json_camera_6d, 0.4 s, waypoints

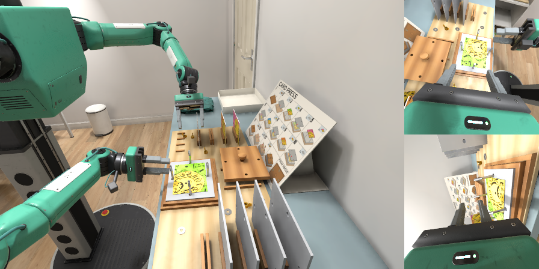R -118 104 689, 99 7 11, -12 86 51, 32. L -43 -37 812, 8 97 -23, -100 8 0, 75. Base. Camera 1360, -7 -86 -51
{"right": {"position": [-0.118, 0.104, 0.689], "rotation": [0.054, 0.513, -0.857, -0.116, 0.855, 0.505], "gripper": 0.032}, "left": {"position": [-0.043, -0.037, 0.812], "rotation": [-0.015, -0.230, -0.973, -0.997, 0.081, -0.004], "gripper": 0.075}, "base": [0.000, 0.000, 0.000]}

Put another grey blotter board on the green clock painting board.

{"right": {"position": [-0.021, 0.093, 0.581], "rotation": [0.056, 0.512, -0.857, -0.539, 0.738, 0.405], "gripper": 0.032}, "left": {"position": [-0.043, -0.037, 0.812], "rotation": [-0.013, -0.229, -0.973, -0.997, 0.080, -0.005], "gripper": 0.075}, "base": [0.000, 0.000, 0.000]}
